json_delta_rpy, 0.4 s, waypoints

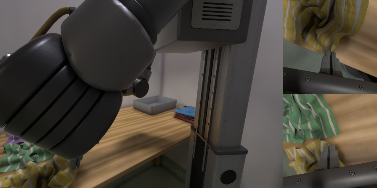R 498 -47 82, 23 0 -97, -85 -48 -20, 2. L 410 106 82, 24 -1 -97, -74 -65 -18, 2. Base. Camera 242 505 391, -9 -97 -21, -100 9 2

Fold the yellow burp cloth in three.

{"right": {"position": {"x": 5.9, "y": -11.3, "z": 58.3}, "rotation": {"roll": 3.2, "pitch": -8.9, "yaw": -6.3}, "grip": 0.00}, "left": {"position": {"x": 21.5, "y": 6.4, "z": 58.3}, "rotation": {"roll": 5.5, "pitch": -8.0, "yaw": -9.5}, "grip": 0.00}}
